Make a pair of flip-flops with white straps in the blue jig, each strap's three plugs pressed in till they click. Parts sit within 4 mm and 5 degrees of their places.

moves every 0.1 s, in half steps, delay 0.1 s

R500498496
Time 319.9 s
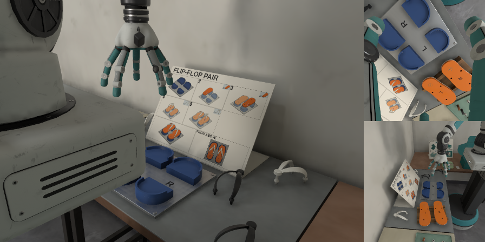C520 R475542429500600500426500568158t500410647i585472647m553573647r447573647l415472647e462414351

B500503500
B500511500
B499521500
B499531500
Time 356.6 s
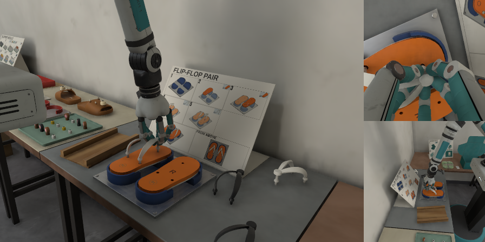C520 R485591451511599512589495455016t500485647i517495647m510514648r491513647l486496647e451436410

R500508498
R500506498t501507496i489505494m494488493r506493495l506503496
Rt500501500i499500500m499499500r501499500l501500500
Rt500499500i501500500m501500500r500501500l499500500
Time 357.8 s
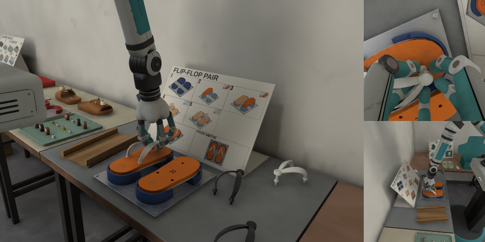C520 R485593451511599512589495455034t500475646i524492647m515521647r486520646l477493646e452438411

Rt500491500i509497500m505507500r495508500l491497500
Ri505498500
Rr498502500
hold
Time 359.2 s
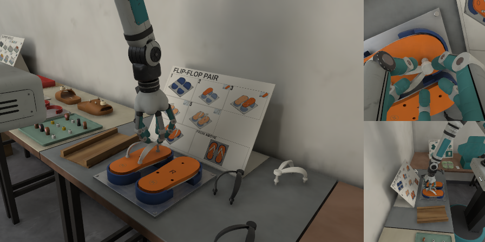C520 R483586450509599509589496455041t500472647i528491647m517524647r483523646l472491646e450433408

R483494483492500508500t500502499i496501498m498497498r502498499l502501499
R483494483492500508500t500507497i490503495m494492495r506492496l510503496
R483496483492500508500t500501500i499500500m499499500r501499500l502500500
R485500485492500506500t500502499i497501499m498497499r502497499l503501499
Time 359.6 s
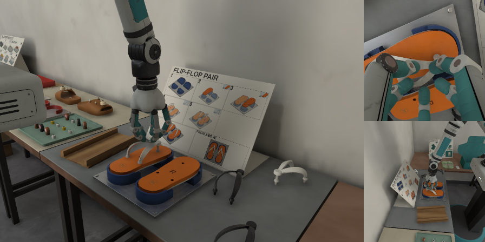C520 R480585446503600504589499455028t500478645i521493644m513518644r487518644l478493644e449432407

R490504488494500504500t500507497i490503496m494492496r506492496l509503496
R494508492t500499501i501500501m501501501r499501501l499500501
R498514494498500502500t500495503i505498503m503505503r497504503l496499503
R498516496t500494503
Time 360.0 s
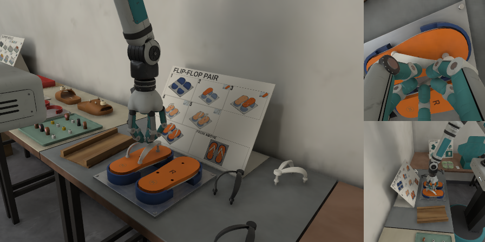C520 R478586445501600500589500455020t500481644i516495643m510514643r490514643l483494643e449433407

R500516498
R500520496t500497501r497505502
R500520496t500496502r497505503
R498520496r497506504l499500500
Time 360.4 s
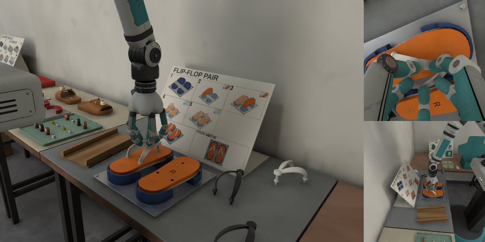C520 R478588445500600500589500455030t500477645i523492646m514520646r487517644l477492647e450434409

Rt500495503r496506505
Rr496507505
Rt500494503r495508505
R500516496r495509506
R502498494502500498500t500493503
R508474488504500498500t500491503i503499500m502502500r493512506l498499500
R521456473508500494500t500494500i506498500m504505500r490515505l495498500
R534448459513500485500t500494499i509497500m505507500r495506499l492497500
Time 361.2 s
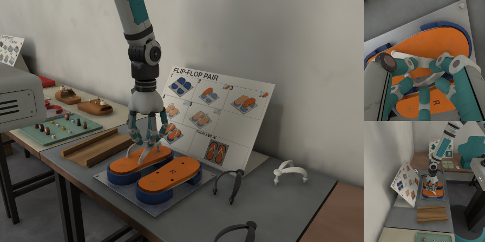C520 R478586444500600500589500455040t500471648i524492647m515521647r483524649l476492647e449432407

R552458446521500477500t500494499i509497500m506508500r497503497l490497500
R566472443523500471500r500500497l493498500
R552486458517502477500i504499500
R529494481510502488500
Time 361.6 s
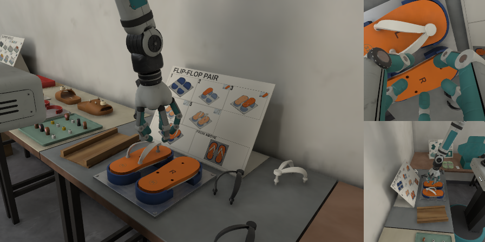C520 R488578436513598512589494455056t500464647i533489646m520528646r478530648l467489647e448424394

R518498491506500492500
R514500493506498492500
R516498491506500492500
R520498487504502492500
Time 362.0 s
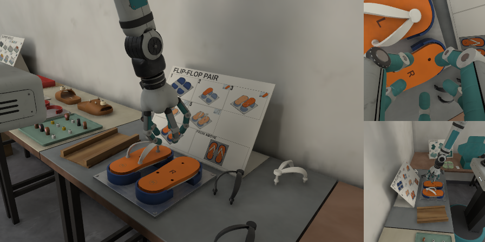C520 R495577432523595520588488454058t500463647i535489647m522530647r479530647l465489647e449424392

R519498485502502492500
R518500487502500490500
R516500491504500490500
R516500491506500492500
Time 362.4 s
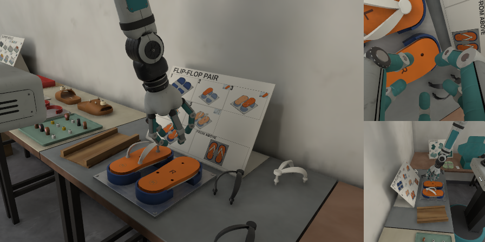C520 R499576430529593522587484453058t500463647i535489647m522530647r479530647l465489647e451424391

R516500489506500494500
R537500485505498486500
R571504479507492472500
R589506477499480466500
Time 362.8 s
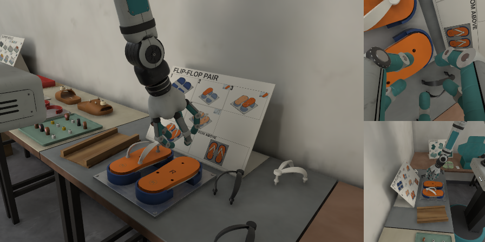C520 R504577428535590526586480453058t500463647i535489647m522530646r479530647l465489647e453425390

R585506479487468466500
R575504481475456471500
R563502484465448475500
R556500488461446477500
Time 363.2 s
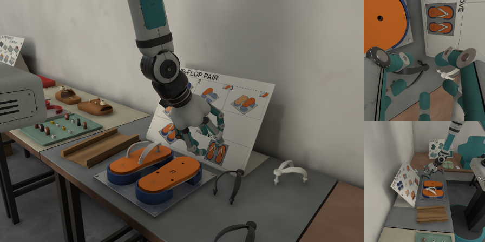C520 R523578424549582529587457476058t500463647i535489647m522530646r479530647l465489647e463431388

R550502490461446481500
R548502490461444485500
R546502492460444490500
R544502494460444494500
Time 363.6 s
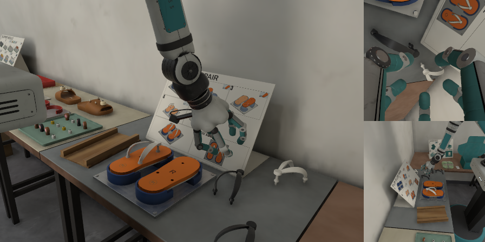C520 R533579423550583527581445520058t500463647i535489647m522530646r479530647l465489647e467434387

R544502496462444497500
R534502497470456499500
R518502497482474501500
R510500498490484500500
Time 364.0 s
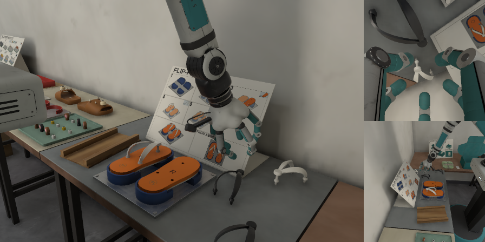C520 R544580422542588521559456568058t500463647i535489647m522530646r479530647l465489647e470437386

R508498498492488500500
R508500498492490500500
R510500498492488500500
R510498498494486500500
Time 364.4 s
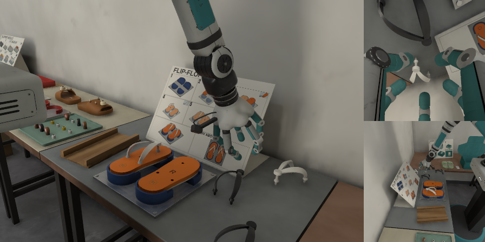C520 R545580422540590519552461576058t500463647i535489647m522530646r479530647l465489647e471438387

R508498500496486502500
R508498500496486502500
R516500499490476504500
R530504499478458507500
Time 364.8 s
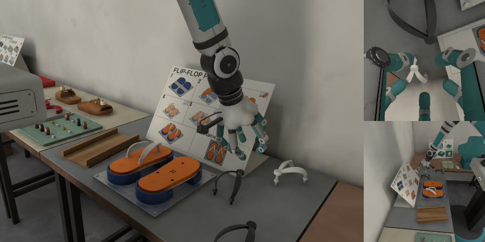C520 R547580422538591518544465583058t500463647i535489647m522530646r479530647l465489647e472439387

R540506501472446507500
R544506502472440509500
R542504504474440511500
R544506506476440513500
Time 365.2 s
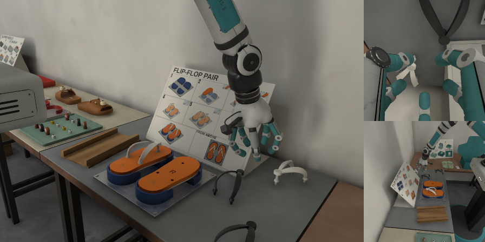C520 R554582422528595514516482597058t500463647i535489647m522530646r479530647l465489647e477445387

R546508508480438513500
R548512508483438515500
R548518506485442515500
R546524506489446514500
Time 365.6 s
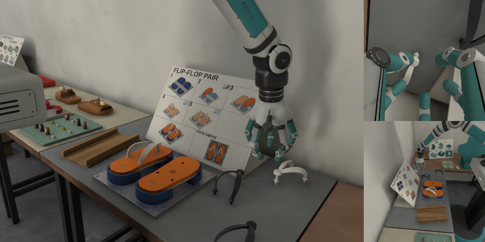C520 R565584424511599506465498594058t500463647i535489647m522530646r479530647l465489647e485458389

R536526507492456512500
R522522503494472508500
R510514502498484502500
R502504500500494500500
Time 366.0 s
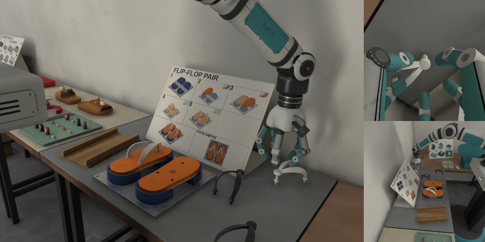C520 R573590425500600501437500578058t500463647i535489647m522530646r479530647l465489647e491476391

R500498500
hold
hold
hold
